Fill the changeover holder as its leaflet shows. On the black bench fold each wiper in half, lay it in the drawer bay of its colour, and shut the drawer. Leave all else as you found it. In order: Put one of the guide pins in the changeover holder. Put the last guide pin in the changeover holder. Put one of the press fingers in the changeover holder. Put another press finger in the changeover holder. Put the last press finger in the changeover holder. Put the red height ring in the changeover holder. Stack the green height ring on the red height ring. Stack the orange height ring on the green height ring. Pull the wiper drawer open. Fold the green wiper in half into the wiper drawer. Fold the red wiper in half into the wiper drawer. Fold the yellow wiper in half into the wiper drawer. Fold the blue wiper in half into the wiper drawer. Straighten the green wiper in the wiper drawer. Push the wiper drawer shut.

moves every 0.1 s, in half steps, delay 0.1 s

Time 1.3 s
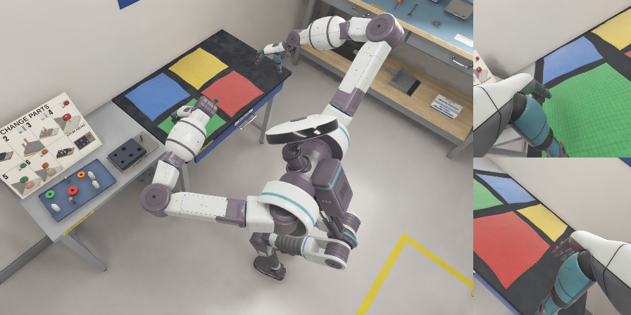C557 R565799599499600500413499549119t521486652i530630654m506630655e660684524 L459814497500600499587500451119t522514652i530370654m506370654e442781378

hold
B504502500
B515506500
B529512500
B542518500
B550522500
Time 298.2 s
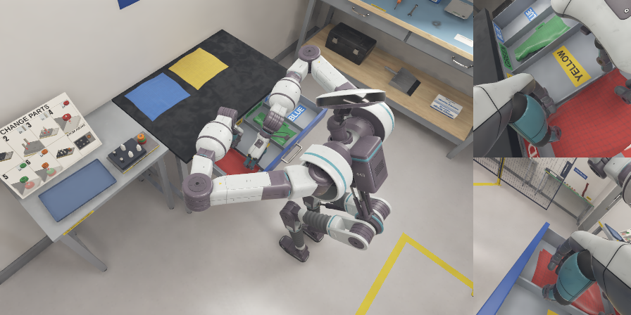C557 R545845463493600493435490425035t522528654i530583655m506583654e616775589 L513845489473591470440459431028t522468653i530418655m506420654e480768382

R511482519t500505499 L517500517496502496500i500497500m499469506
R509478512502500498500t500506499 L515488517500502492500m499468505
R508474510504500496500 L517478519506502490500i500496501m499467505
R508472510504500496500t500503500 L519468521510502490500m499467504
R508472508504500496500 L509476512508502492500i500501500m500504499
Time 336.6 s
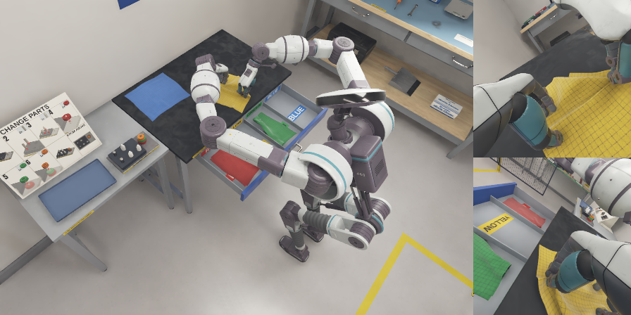C557 R533824566500600500435500424000t519550654i529565656m505556652e659769601 L497829588499600499447499415041t521477654i530415655m506416655e492774458

Lt500497499i500508499m500505499
L502502502m500504500
L502502502i500505500m500504501
Li500505500m500504501
Li500505500m500504500
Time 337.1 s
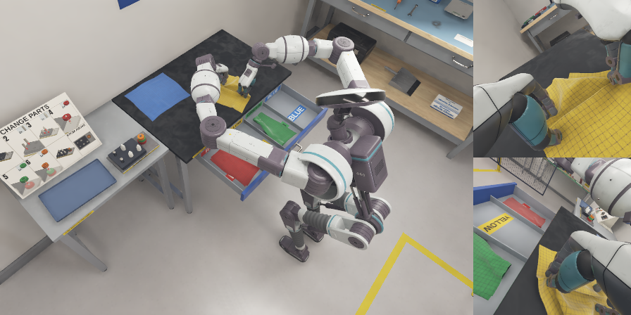C557 R533824566500600500435500424000t519550654i529565656m505556652e659769601 L497829588499600499447499415030t521474653i530424655m506424655e492774458

L498504500i500506500m500506500
Li500506500m500505500
Li500506500m500505500
Li500508499m500506499
L500504498i500508499m500505500
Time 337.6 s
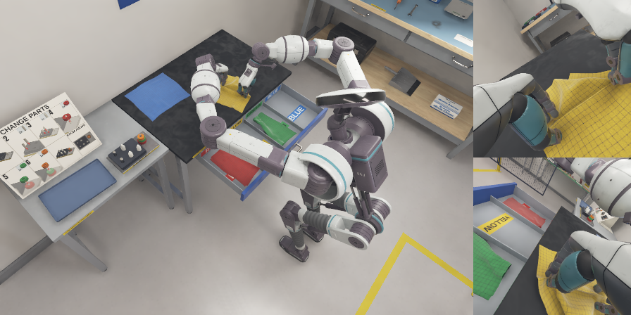C557 R533824566500600500435500424000t519550654i529565656m505556652e659769601 L497829589500600500447500415023t521473653i530430656m506431655e492774458

Li500508499m500505500
Li500506499m500504500
Lt500494500m500501500
Lt501482497i499510496m500505497
Lt503471493i499516493m500508496
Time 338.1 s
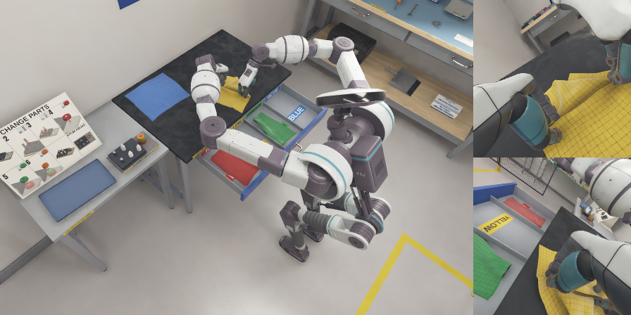C557 R533824566500600500435500424000t519550654i529565656m505556652e659769601 L497829589500600500447500415013t521471653i530439654m506436655e492774458

Lt503470491i499519491m501511495
Li498515493
Lt502475492m501507497
L500504502t503474492
Lt503473491
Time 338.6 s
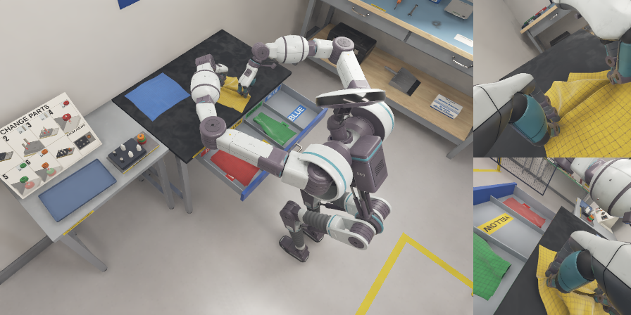C557 R533824566500600500435500424000t519550654i529565656m505556652e659769601 L497829588499600500447499415000t521462652i531444653m507444651e492774458

Lm500505498
Lt503473491
hold
L500502500t503472491
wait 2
Lt503472490
hold
R500498500 L502500502
L502496502
R498496500 L502492502
R498494500 L500490500500498500500
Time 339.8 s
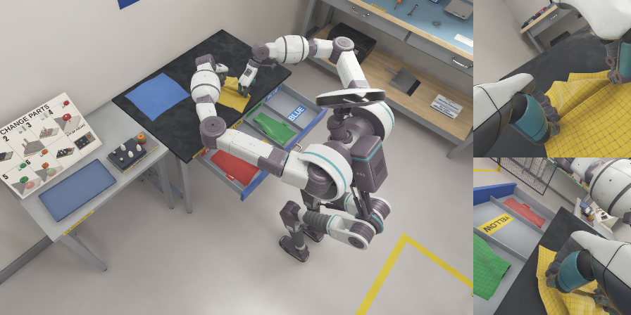C557 R533824566500600500435500424000t519550654i529565656m505556652e659769602 L497829588499600499447499415000t522461653i531443653m507445652e492774458

R498492500 L500488500
R500492500 L500486500
R500492500 L502482500
R500490500 L502482500
R498488498 L500480500
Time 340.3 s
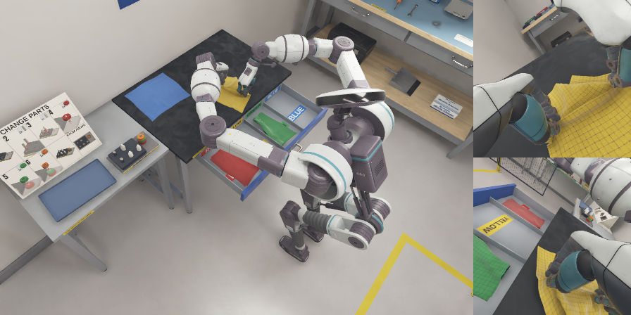C557 R533822566500600500435500424000t519550654i529565656m505556652e659768601 L497826588499600499448499415000t522460652i531443653m507446651e492772458

R498486498 L500478500
R498484498 L502474500
R498482498 L502474500
R498480498 L502472500500502500500e502482506
R498476498 L502470500500504500500e502480506
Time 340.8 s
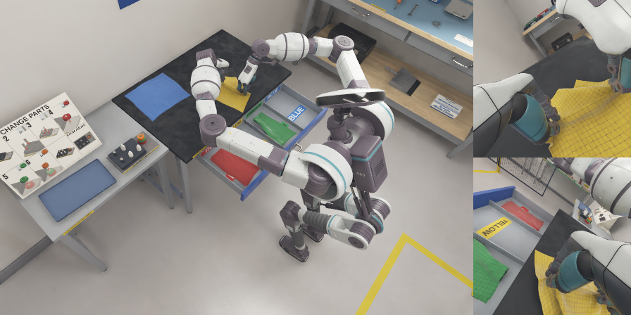C557 R532818566500600500435500424000t519550654i529565656m505556652e658767601 L498820588499600499448499415000t522460652i531443653m507446651e492770458

R496472498 L502468502500504500500e504482508
R498472498 L502470502500504498500e504486508
R496470498 L502468502500506498500
R498472498 L502472500500506500500
R496470498e492478498 L502470500500506500500
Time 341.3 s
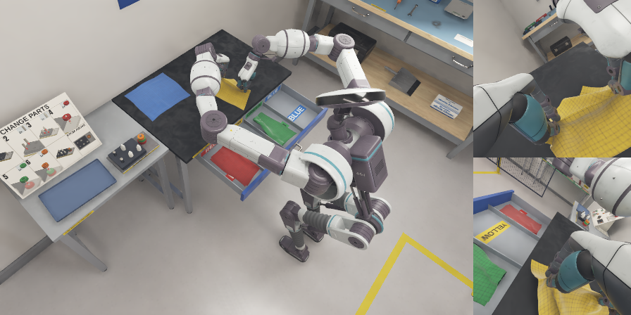C557 R532811565500600500435500424000t519550654i529565656m505556652e657764601 L498812589500600500444500417000t522460652i531443653m507446651e493765459

R498472498e494478498 L500470500500506500500
R498472496e496488500 L500472500500508500500
R498476496e496492500 L502476500500508500500
R498476498 L502478502500506500500
R496472500 L500474502500506500500
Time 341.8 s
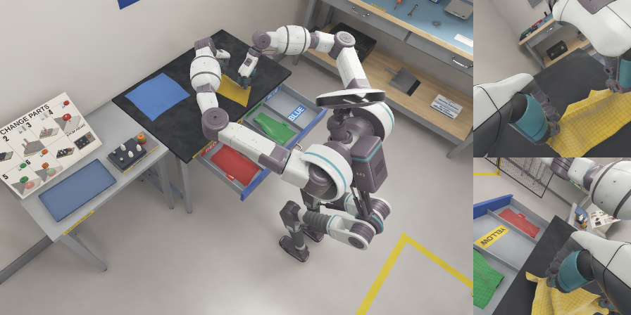C557 R531804564500600500435500424000t519550654i529565655m505556652e656760601 L498805589500600500439500421000t522460652i531443653m507446651e494763461

R500480498 L500482500
R498482498 L502484502500504500500
R498484498 L500484502500504500500
R498484498 L500486502500504500500
hold
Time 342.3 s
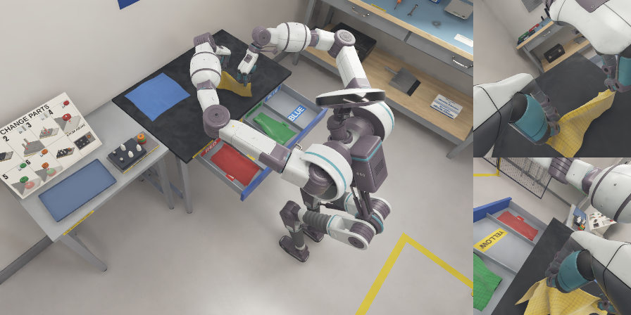C557 R531798564500600500435500424000t519550654i529565655m505556652e655758601 L499799589500600500436500423000t522460652i531443653m507446651e495761463

L500498500500502500500
R500500500 L500500500
hold
hold
hold
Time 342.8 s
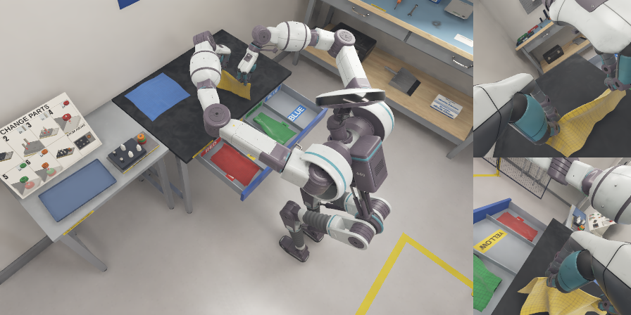C557 R530797564500600500435500424000t519550654i529565656m505556652e655758601 L498798589500600500435500424000t522460652i531443653m507446651e496760464

hold
hold
hold
hold
hold
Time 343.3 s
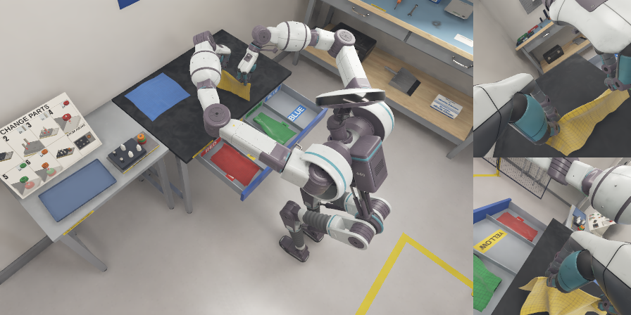C557 R530797564500600500435500424000t519550654i529565655m505556652e655758601 L498798589500600500435500424000t522460652i531443653m507446651e496760464

hold
hold
hold
hold
hold
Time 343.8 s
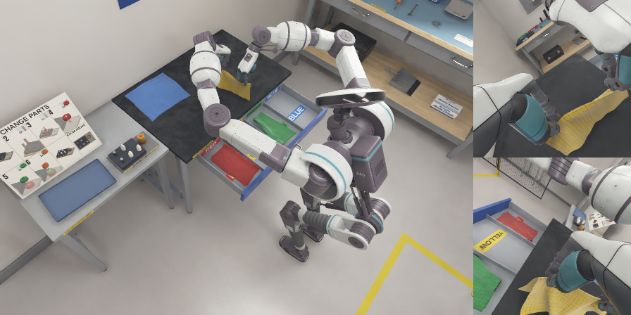C557 R530797564500600500435500424000t519550654i529565655m505556652e655758601 L499798589500600500435500424000t522460652i531443653m507446651e496760464

hold
hold
hold
hold
hold
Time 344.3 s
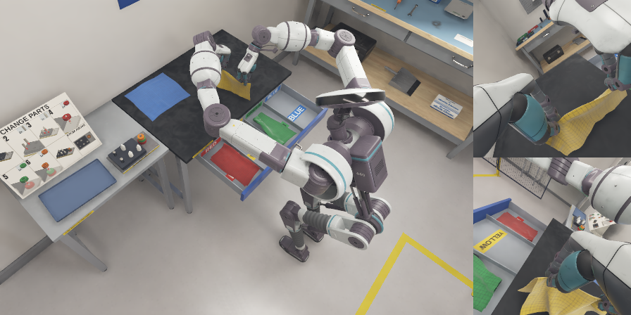C557 R530797564500600500435500424000t519550654i529565655m505556652e655758601 L498798589500600500435500424000t522460652i531443653m507446651e496760464

hold
hold
hold
hold
hold
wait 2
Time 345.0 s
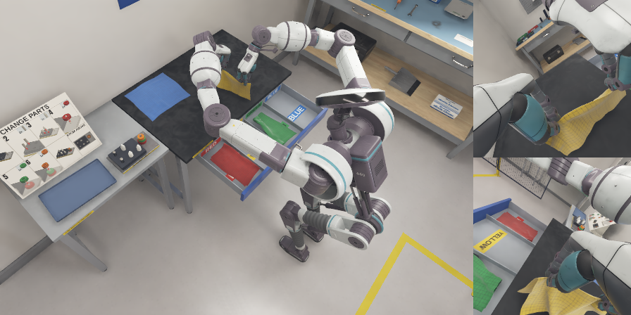C557 R530797564500600500435500424000t519550654i529565655m505556652e655758601 L498798589500600500435500424000t522460652i531443653m507446651e496760464

hold
hold
hold
hold
hold
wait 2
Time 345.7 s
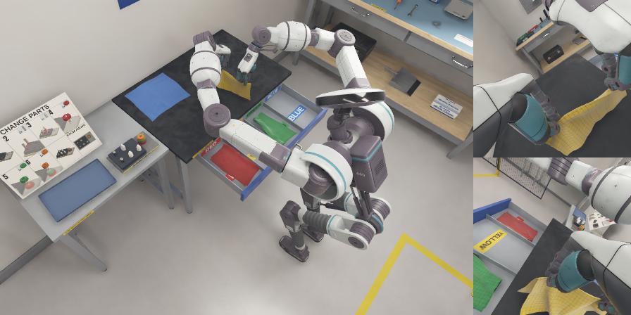C557 R530797564500600500435500424000t519550654i529565655m505556652e655758601 L498798589500600500435500424000t522460652i531443653m507446651e496760464

hold
hold
hold
hold
hold
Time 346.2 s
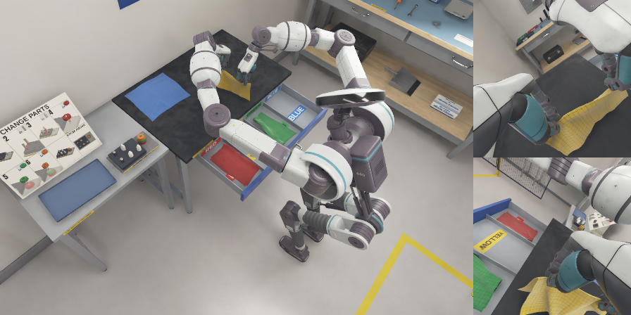C557 R530797564500600500435500424000t519550654i529565655m505556652e655758601 L498798589500600500435500424000t522460652i531443653m507446651e496760464

hold
hold
hold
hold
hold
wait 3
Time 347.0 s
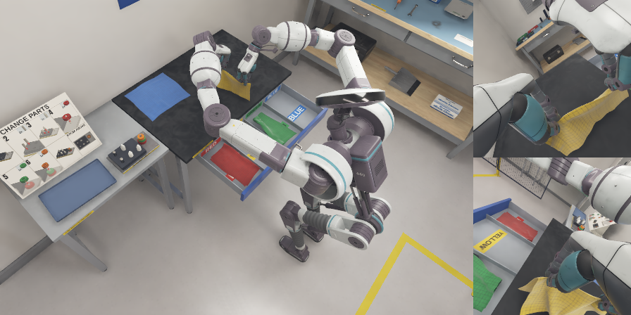C557 R530797564500600500435500424000t519550654i529565655m505556652e655758601 L498798589500600500435500424000t522460652i531443653m507446651e496760464

hold
hold
hold
hold
hold
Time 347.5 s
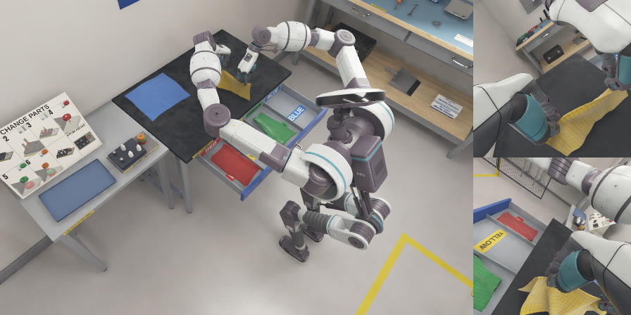C557 R530797564500600500435500424000t519550654i529565655m505556652e655758601 L498798589500600500435500424000t522460652i531443653m507446651e496760464

hold
hold
hold
hold
hold
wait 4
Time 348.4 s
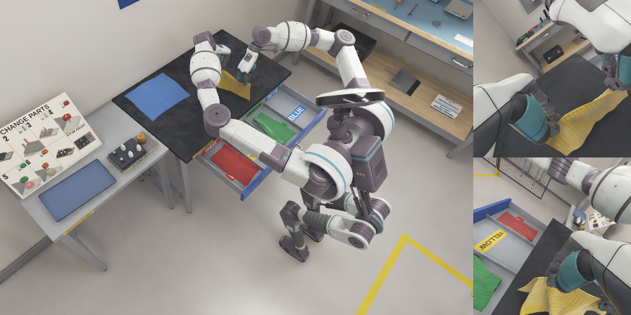C557 R530797564500600500435500424000t519550654i529565656m505556652e655758601 L498798589500600500435500424000t522460652i531443653m507446651e496760464

hold
hold
hold
hold
hold
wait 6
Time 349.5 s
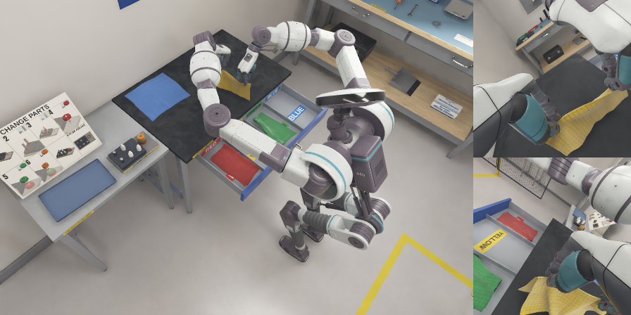C557 R530797564500600500435500424000t519550654i529565656m505556652e655758601 L498798589500600500435500424000t522460652i531443653m507446651e496760464

hold
hold
hold
hold
hold
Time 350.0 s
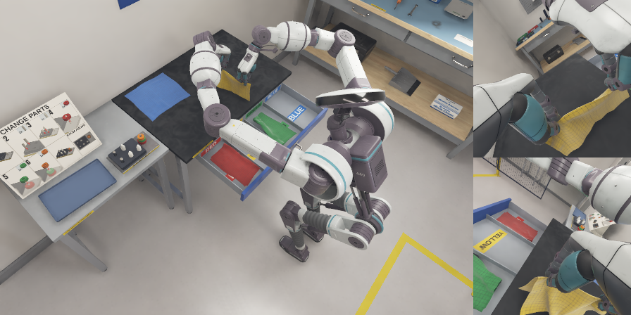C557 R530797564500600500435500424000t519550654i529565656m505556652e655758601 L498798589500600500435500424000t522460652i531443653m507446651e496760464

hold
hold
hold
hold
hold
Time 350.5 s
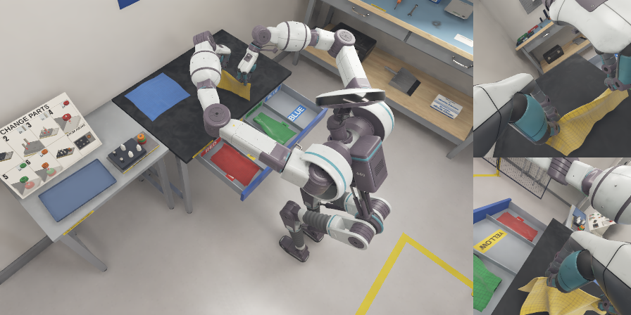C557 R530797564500600500435500424000t519550654i529565656m505556652e655758601 L498798589500600500435500424000t522460652i531443653m507446651e496760464

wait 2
R500498500
R500496500 L500498498
R500494498 L498494498
R500492498 L498490500
R500490498 L498488500
R498486498500502498500 L498486500
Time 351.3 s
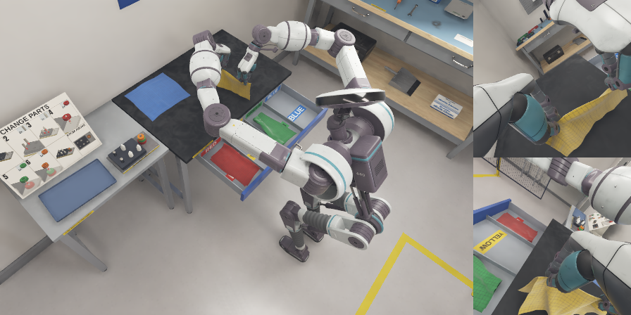C557 R530796563500600500435500424000t519551654i529565656m505556652e655757601 L498797589500600500435500424000t522460652i531443653m507446651e496760464

R498484496 L496484498
R498482496 L496482498
R500484496e498488498 L496482498e502484504
R500486498e496486498 L498484500
R498488498 L498486498
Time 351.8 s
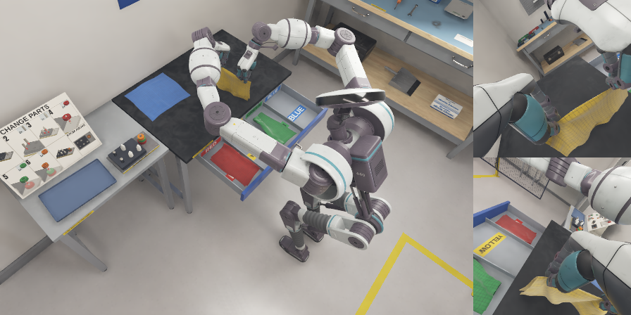C557 R530791562501600500434500425000t519551653i529565656m505556652e654755600 L497792589500600500435500424000t522460652i531443653m507446651e496757464

R498490498 L498490498
R498494498 L498494500
R500496500
hold
L500498500
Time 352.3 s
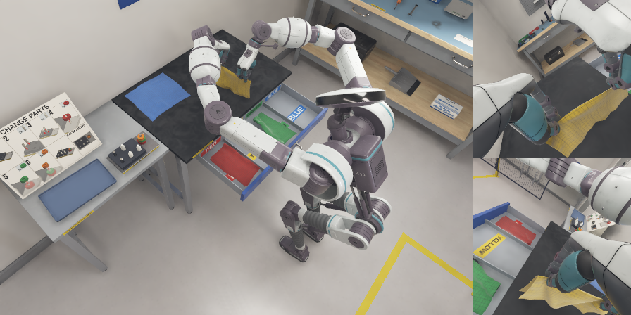C557 R530790562501600500434501425000t519551653i529565656m505556652e654754600 L497790589500600500435500424000t522460652i531443653m507446651e496756464

hold
hold
hold
hold
hold
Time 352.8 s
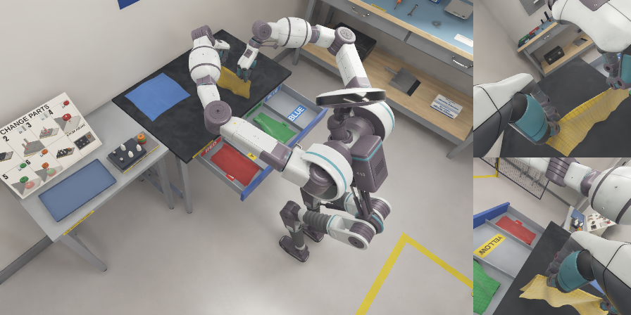C557 R530790562501600500434500425000t519551653i529565656m505556652e654754600 L497790589500600500435500424000t522460652i531443653m507446651e496756464

hold
hold
hold
hold
hold
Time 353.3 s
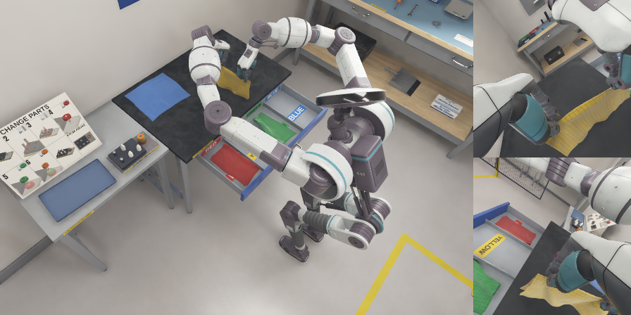C557 R530790562501600500434500425000t519551653i529565656m505556652e654754600 L497790589500600500435500424000t522460652i531443653m507446651e496756464

hold
hold
hold
hold
hold
